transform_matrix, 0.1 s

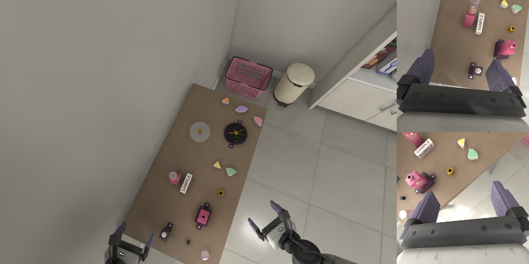R 166 -234 187, 67 37 -64, 49 -87 0, 94. L 146 207 217, 68 -30 -67, -40 -91 0, 94. Base. Head -5 69. Camera 215 -5 934, 36 -3 -93, -9 -100 0
right matrix: 0.562 0.486 0.669 0.166 0.315 -0.874 0.370 -0.234 0.765 0.003 -0.644 0.187; gripper: 0.094
left matrix: 0.611 -0.405 0.680 0.146 -0.269 -0.914 -0.302 0.207 0.744 0.002 -0.668 0.217; gripper: 0.094
base: 0.000 0.000 0.000
head: -0.085 1.200

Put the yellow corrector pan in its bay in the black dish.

right matrix: 0.562 0.486 0.669 0.167 0.315 -0.874 0.371 -0.234 0.765 0.002 -0.644 0.187
left matrix: 0.611 -0.405 0.680 0.148 -0.269 -0.914 -0.302 0.207 0.744 0.002 -0.668 0.217
base: 0.038 -0.020 0.126
